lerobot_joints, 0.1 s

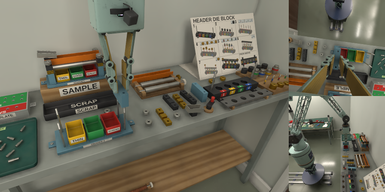R joints -5 32 110 0 38 6, 729 65 172, 0 0 -100, 0 100 0, 21. Torso joints 147. Base. Camera 235 219 472, 75 -36 -56, -42 -91 3
{"j1.pos": -5.3, "j2.pos": 31.7, "j3.pos": 110.5, "j4.pos": -0.1, "j5.pos": 38.1, "j6.pos": 5.6, "grip.pos": 12, "t1.pos": 147.5, "forward.pos": 0.0, "left.pos": 0.0, "turn_left.pos": 0.0}

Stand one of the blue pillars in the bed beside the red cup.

{"j1.pos": -5.3, "j2.pos": 32.2, "j3.pos": 110.8, "j4.pos": -0.1, "j5.pos": 37.2, "j6.pos": 5.6, "grip.pos": 7, "t1.pos": 147.5, "forward.pos": -0.1, "left.pos": 0.0, "turn_left.pos": 0.0}
